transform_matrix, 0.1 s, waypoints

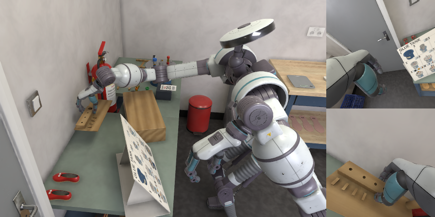R 924 -106 149, 1 0 -100, 99 -16 0, 41, tips 22 27 153, 30 89 155, 6 89 155. L 417 593 382, 0 0 -100, -97 -26 0, 40, tips 21 -27 153, 30 -88 155, 6 -88 154. Base. Camera 605 1150 1006, -7 -83 -56, -100 7 3
right matrix: 0.158 0.987 0.005 0.924 0.987 -0.158 0.005 -0.106 0.005 0.005 -1.000 0.149; gripper: 0.041; thumb: 0.022 0.027 0.153; index: 0.030 0.089 0.155; middle: 0.006 0.089 0.155
left matrix: 0.256 -0.967 0.001 0.417 -0.967 -0.256 0.002 0.593 -0.002 -0.001 -1.000 0.382; gripper: 0.040; thumb: 0.021 -0.027 0.153; index: 0.030 -0.088 0.155; middle: 0.006 -0.088 0.154
base: 0.000 0.000 0.000

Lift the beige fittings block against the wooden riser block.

right matrix: 0.148 0.989 0.007 0.924 0.989 -0.148 0.005 -0.106 0.006 0.006 -1.000 0.163; gripper: 0.026; thumb: 0.026 0.066 0.140; index: 0.029 0.062 0.147; middle: 0.007 0.074 0.150
left matrix: 0.261 -0.965 -0.004 0.417 -0.965 -0.261 0.000 0.594 -0.001 0.004 -1.000 0.384; gripper: 0.041
